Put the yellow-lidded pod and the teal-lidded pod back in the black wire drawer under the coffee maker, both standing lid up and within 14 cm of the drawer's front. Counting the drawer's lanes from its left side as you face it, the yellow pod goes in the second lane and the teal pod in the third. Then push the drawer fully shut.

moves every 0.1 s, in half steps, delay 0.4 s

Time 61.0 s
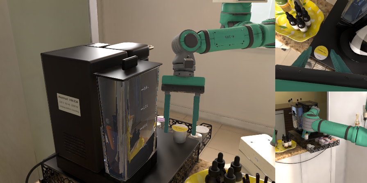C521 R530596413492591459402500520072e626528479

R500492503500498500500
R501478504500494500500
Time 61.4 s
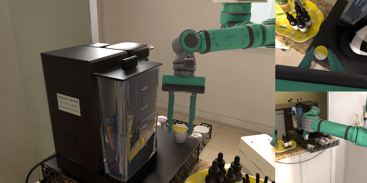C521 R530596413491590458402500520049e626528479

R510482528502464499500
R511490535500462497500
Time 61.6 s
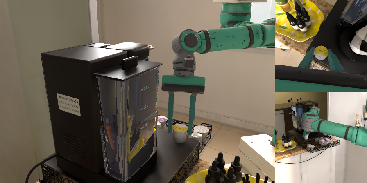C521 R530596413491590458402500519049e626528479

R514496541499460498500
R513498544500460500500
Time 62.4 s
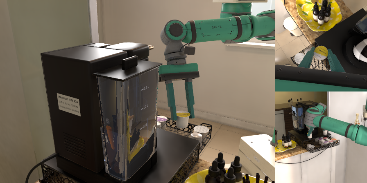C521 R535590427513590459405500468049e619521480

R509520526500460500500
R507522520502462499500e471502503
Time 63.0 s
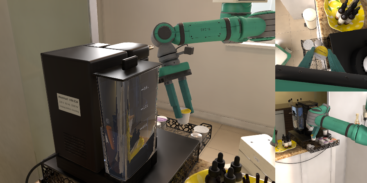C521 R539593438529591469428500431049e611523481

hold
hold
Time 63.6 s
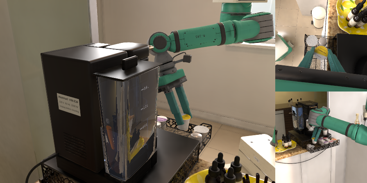C521 R539599439533591474438500422049e609524481

R500542500
R500534500
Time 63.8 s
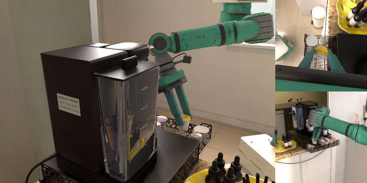C521 R539601439533591474438500422049e609524481

R500524500
R500516500
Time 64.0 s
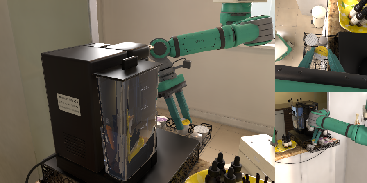C521 R539607439533591474438501422049e609528481

hold
hold
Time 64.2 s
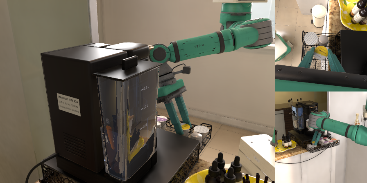C521 R539611439533591474438501422049e608530481

R500500500
hold
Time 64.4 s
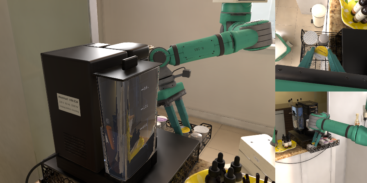C521 R539612439533591474438500422049e608531481

hold
hold
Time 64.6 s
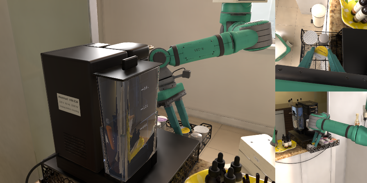C521 R539612439533591474438500422049e608531481

R500500500500500500523
hold
hold
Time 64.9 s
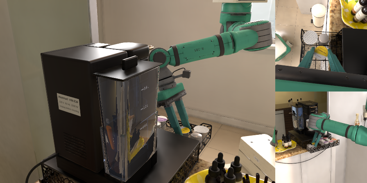C521 R539612439533591474438500422049e608531481

hold
hold
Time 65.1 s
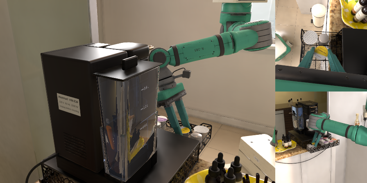C521 R539612439533591474438500422066e608531481

R500486500
R500470500
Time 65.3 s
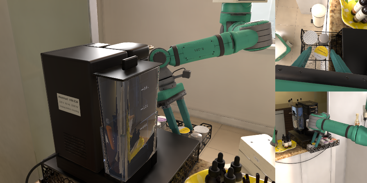C521 R540612439533591474438500422072e608531481

R500446500500502500500
R498428501500508500500
R494430500500520500500
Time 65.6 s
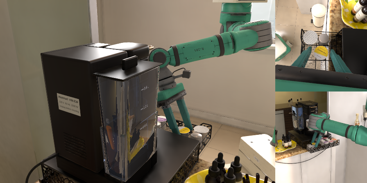C521 R540612439533591474438500422072e608531481

R489442499500530500500
R483454499500536500500
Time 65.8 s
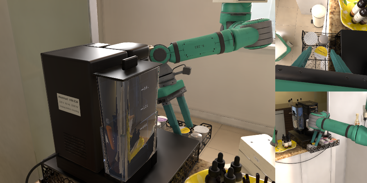C521 R540608439533591474438500422072e609529481

R477460501500540500500
R470466502500540500500
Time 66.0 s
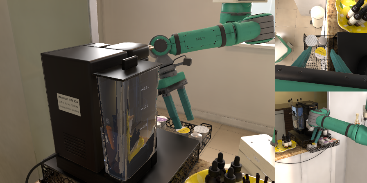C521 R539600439532591472434500425072e610525481

R464472504500540500500
R457478505500540500500
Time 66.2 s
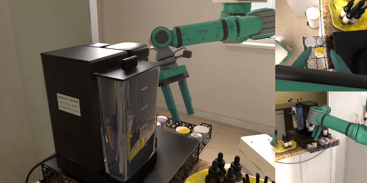C521 R538594439528591468425500433072e612521481

R450480506500538500500
R444488508500538500500
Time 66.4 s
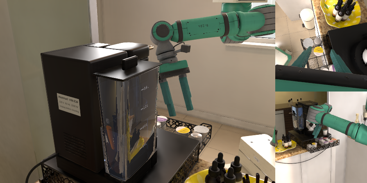C521 R535590439523591464416500446072e613518482

R440492509498540501500
R438498511498540501500
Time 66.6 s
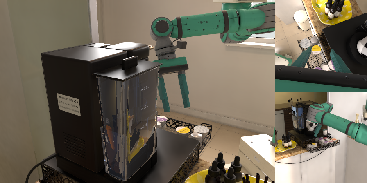C521 R531587440518591462409500459072e614516482

R434500512500540500500
R434502512500538500500
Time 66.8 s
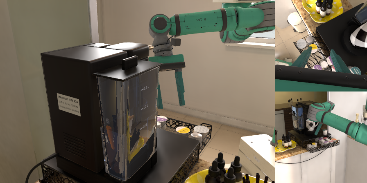C521 R525585440512591459404501472072e613515482

R434500512500538503500
R434500512500540503500
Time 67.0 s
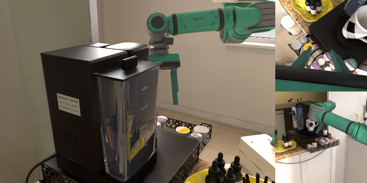C521 R517585442504590457400500491072e610515483

R435500513500540500500
R435502513500538500500
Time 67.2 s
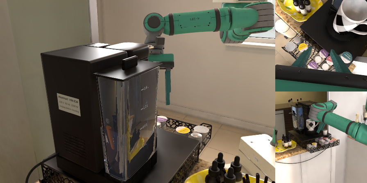C521 R512585443500590457400501502072e609515483

R434502514498536501500
R442500512500528503500
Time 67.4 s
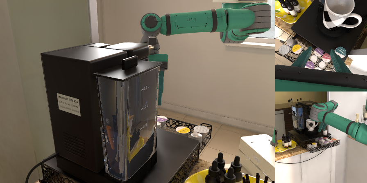C521 R503585444492590458402500520072e605517483

R452500509501516502500
R473500505500506500500
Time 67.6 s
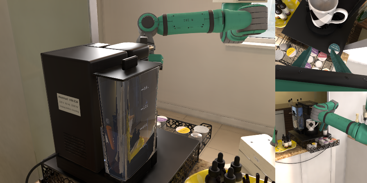C521 R496585446486591460406501534072e602518484

hold
hold
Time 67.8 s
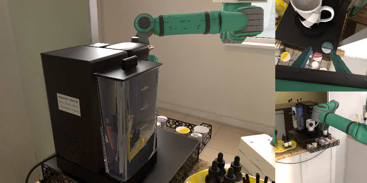C521 R489585447481590462410500544072e599519484

hold
R496514493
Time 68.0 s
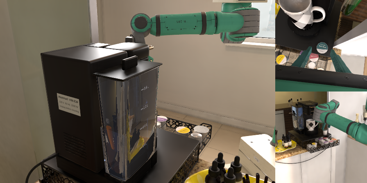C521 R486586448481591463411500546072e597520485

R493528485
R492540481
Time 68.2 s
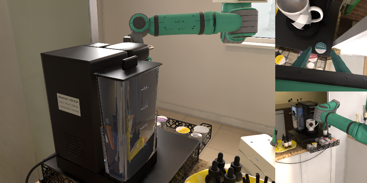C521 R486585448481590462411500546072e596520485

R492540481
R493534485
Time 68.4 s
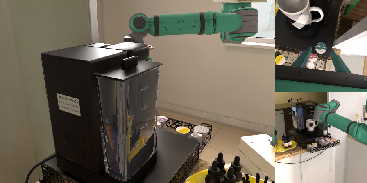C521 R486586447480590462411500546072e596521485

R495524491
R496512495
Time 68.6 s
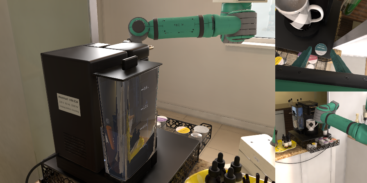C521 R485591445481591462411500546072e595523485

hold
hold
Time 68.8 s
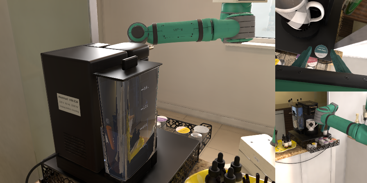C521 R484595444481591462411500546072e594526485

hold
R500498500500500500473
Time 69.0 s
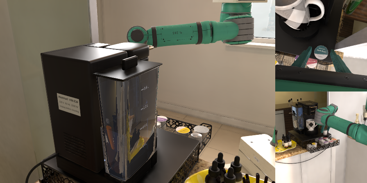C521 R484596443481590462411500546072e593527485

hold
R500500500
hold
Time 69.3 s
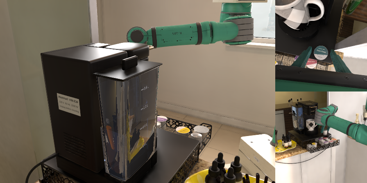C521 R484596443480590462411500546072e593527485

R503492500500498500500
R507476499500496500495
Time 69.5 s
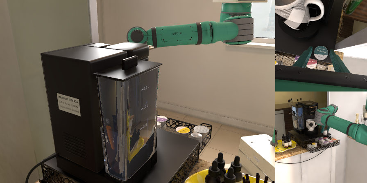C521 R484596443480590462411500546049e593527485

R516468500500486500500
R530472501500472500500
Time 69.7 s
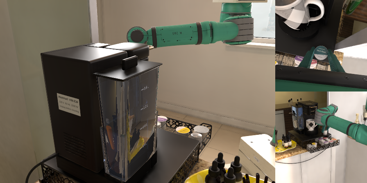C521 R484596443480590462411500546049e593527485

R544482502500464500500
R551490501500462500500
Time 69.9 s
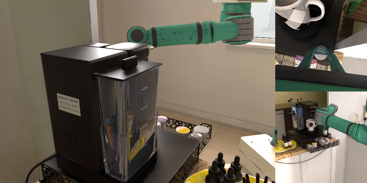C521 R484595443481590462411500545049e593526485

R554496502500460500500
R552500503502460499500
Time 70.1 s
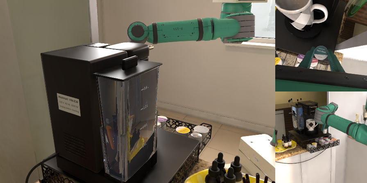C521 R487591443484590460407500536049e594523485

R549500503502460499500
R548500504500460497500
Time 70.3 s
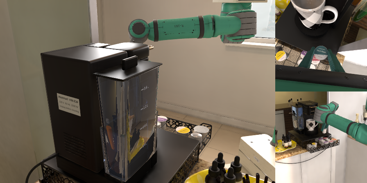C521 R493590443490590458403499523049e596521485

R548500504499460498500
R548500504500460500500
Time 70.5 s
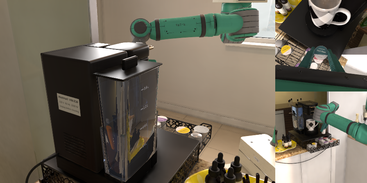C521 R497590443494590457401499511049e597520485

R551500504502460499500
R549500505502462499500
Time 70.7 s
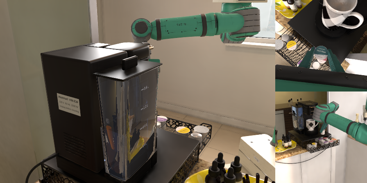C521 R502590444501590457400499497049e598520485

R549500505500462497500
R549502505500460497500
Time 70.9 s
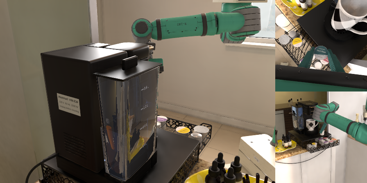C521 R509590444509590458402499478049e599519485

R544506505500460500500
R538512505500460500500e502516496
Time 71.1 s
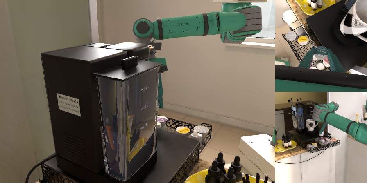C521 R514590444515590460407499464049e600518484

R532518507502460499500
R526524506502462499500
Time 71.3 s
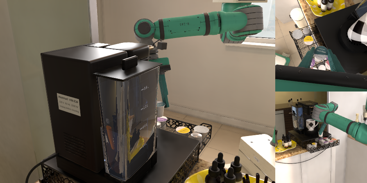C521 R518590445520590462411500454049e600518484

R519530504500468500500e487500503
R510536502500480500500e488496505
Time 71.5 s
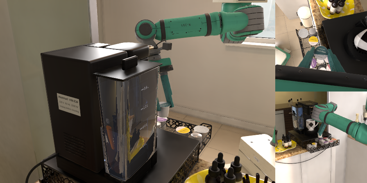C521 R523591445525590465419499441049e601518484

R504528502500492500500
hold
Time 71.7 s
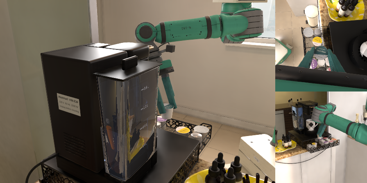C521 R527593446531590471431500428049e600522484

R500502500
hold
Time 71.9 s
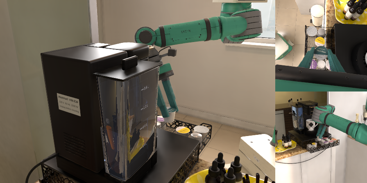C521 R528597446534590473437500422049e598521484

R502500499
hold
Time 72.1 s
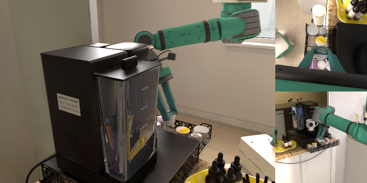C521 R528599447534590474438500422049e598522484

hold
R500510500
R500524500
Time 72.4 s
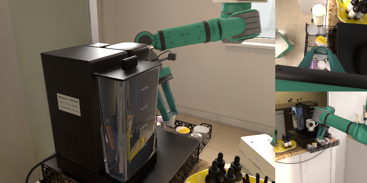C521 R528599447534590474438500422049e598522484

R500538500
R501544502
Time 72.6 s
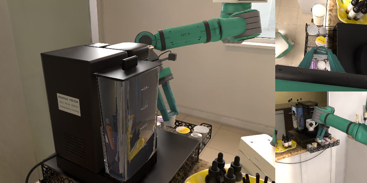C521 R528599446534590474438500421049e598522484

R500542500
R500534500
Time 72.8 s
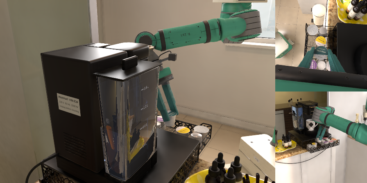C521 R528600446534590474438500422049e598522484

R500524500
R500516500
